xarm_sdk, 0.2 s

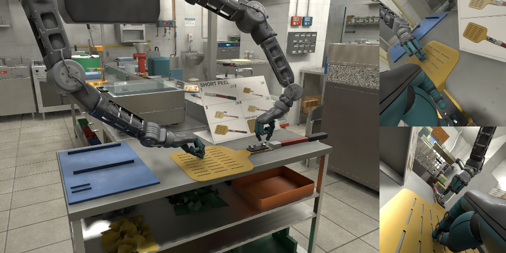R 184 247 12, 25 48 -84, 18 83 53, 0, tips 15 51 122, 25 53 126, 6 54 126, -10 41 62. L 263 529 57, -1 0 -100, 38 92 0, 9, tips 15 -30 124, 15 -64 125, 6 -44 75, -10 -40 66. Base. Camera 1094 -365 484, -81 51 -30, 53 85 -1
right.set_servo_cartesian([184.5, 247.5, 12.2, 147.8, 6.8, 163.7])
right.set_gripper_position(0)
right.move_thumb(15.1, 50.6, 121.7)
right.move_index(24.9, 52.6, 126.4)
right.move_middle(6.3, 53.5, 126.5)
right.move_ring(-9.9, 41.2, 61.7)
left.set_servo_cartesian([262.9, 528.5, 57.3, -179.9, -0.5, 157.4])
left.set_gripper_position(77)
left.move_thumb(14.6, -30.1, 124.2)
left.move_index(15.3, -63.7, 125.2)
left.move_middle(6.4, -44.0, 74.6)
left.move_ring(-9.8, -40.1, 65.6)
base.move(0.0, 0.0, 0.0)

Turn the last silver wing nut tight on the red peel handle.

right.set_servo_cartesian([183.0, 243.5, 2.2, 148.9, 7.0, 163.8])
right.move_thumb(15.6, 48.6, 122.0)
right.move_index(22.8, 46.1, 124.1)
right.move_middle(6.0, 47.8, 123.9)
right.move_ring(-9.9, 41.1, 61.8)
left.set_servo_cartesian([262.7, 528.3, 57.3, -179.9, -0.3, 189.4])
left.set_gripper_position(78)
left.move_thumb(14.7, -30.0, 124.2)
left.move_index(15.2, -64.0, 125.2)
left.move_middle(6.4, -44.0, 74.5)
left.move_ring(-9.8, -40.1, 65.7)
